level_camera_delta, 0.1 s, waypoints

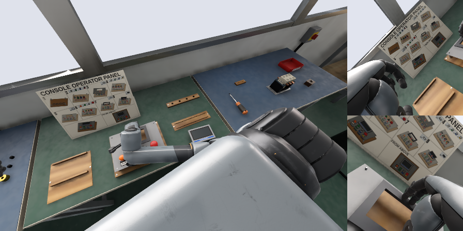R -215 641 278, 0 100 2, -38 -2 92, 68, tips 17 5 124, 27 89 125, 6 89 124, -16 89 121. L -530 424 29, 0 100 0, 14 0 -99, 19, tips 18 -21 108, 26 -70 109, 6 -44 75, -13 -40 67. Base. Head -33 57. Camera 715, 0 84 54, 100 0 0

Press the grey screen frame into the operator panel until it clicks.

R501514499500500500499t500500500i500500500m500500500r500500500 L500500500500500500501t501500500i500500501m500500500r500500500 B500500500 E500500
